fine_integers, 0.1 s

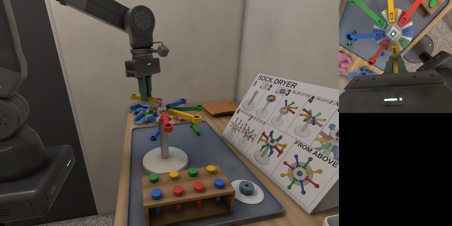R 470 47 233, 0 0 -100, -70 -71 0, 11. Base. Camera 461 -539 396, 13 92 -36, 99 -16 -4
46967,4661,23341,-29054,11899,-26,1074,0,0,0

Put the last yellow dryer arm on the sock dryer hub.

46964,4624,22996,-29060,11907,-43,0,1,-2,-1
